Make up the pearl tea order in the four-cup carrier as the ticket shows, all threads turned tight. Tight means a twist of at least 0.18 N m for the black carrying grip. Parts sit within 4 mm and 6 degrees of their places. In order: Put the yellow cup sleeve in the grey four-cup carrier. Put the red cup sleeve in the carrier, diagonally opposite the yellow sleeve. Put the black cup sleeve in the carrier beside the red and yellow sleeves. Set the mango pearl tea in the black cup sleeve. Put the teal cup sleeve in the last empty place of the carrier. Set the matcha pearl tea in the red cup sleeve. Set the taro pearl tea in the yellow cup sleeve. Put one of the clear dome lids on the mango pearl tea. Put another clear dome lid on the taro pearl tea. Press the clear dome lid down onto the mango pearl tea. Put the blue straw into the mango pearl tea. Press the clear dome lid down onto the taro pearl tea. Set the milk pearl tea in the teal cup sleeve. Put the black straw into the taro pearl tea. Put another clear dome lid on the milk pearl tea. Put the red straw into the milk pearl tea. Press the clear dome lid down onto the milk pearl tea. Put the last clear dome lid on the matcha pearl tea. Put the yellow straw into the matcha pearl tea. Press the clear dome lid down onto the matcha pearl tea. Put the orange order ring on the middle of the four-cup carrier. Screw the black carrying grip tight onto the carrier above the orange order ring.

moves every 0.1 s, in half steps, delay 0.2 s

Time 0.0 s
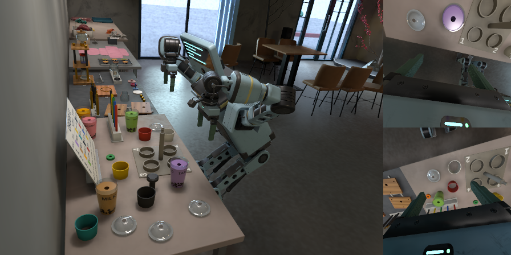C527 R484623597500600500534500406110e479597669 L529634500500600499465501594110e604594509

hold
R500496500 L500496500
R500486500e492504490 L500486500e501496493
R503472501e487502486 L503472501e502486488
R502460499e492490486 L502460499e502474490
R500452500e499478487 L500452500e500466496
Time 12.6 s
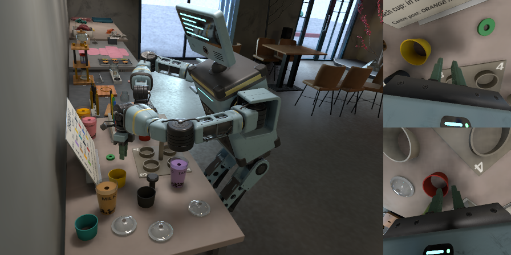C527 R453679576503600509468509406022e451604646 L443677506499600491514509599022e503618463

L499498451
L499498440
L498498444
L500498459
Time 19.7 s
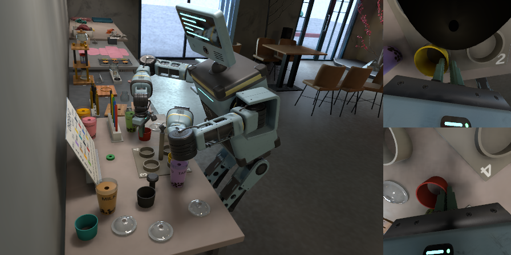C527 R453689577503600509468509406003e450609645 L502687533498600491514510598015e506627461

L500476500
R500498500 L499450498
R499482498 L491426489502500499500
R501466493 L482414473502500499507
R508456466 L466428445504500498500
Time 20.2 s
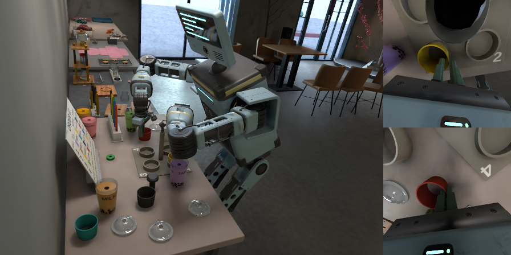C527 R453687577503600509468509406003e450609646 L501677532498600491514509599015e506621460

R514456440 L454454422506500498500
R515464418 L447480405506500498500
R519474410e487486412 L447496401506500500500
R520482407e491486406 L450506402506500500500e568498439
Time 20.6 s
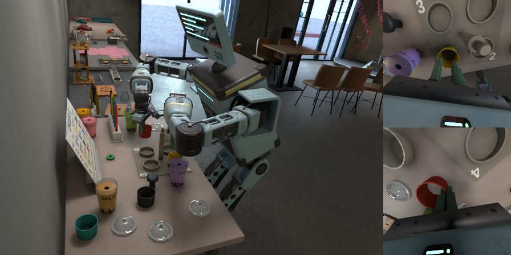C527 R455679565503600509468509406003e448605636 L492666517499600495514505599022e516615446

R520486407 L456510399506500500500
R519490410 L458508396506500500500
R518498419 L465510395506500500500
R512504441 L468510394504500500500
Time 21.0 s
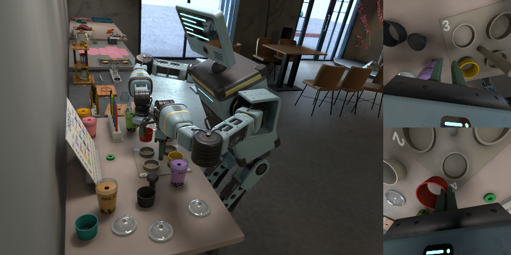C527 R459676548503600509468510406003e447604615 L483667498500600499514500599022e530616434

R506510463 L470510393504500500500
R502508484 L476510395506500500500
L482512395506500500500e542496480
L484518396504500500500
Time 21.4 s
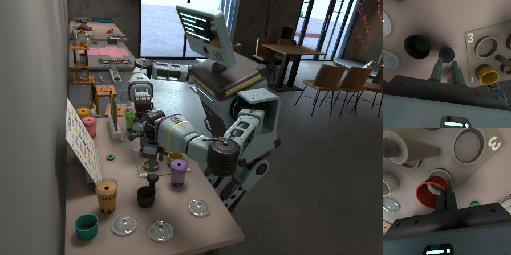C527 R462677536503600509468510406003e448605606 L477669474501600504514496599022e541617428

L488524403504500500500
L493532431
R500500500 L496532460502500499500
L500522485
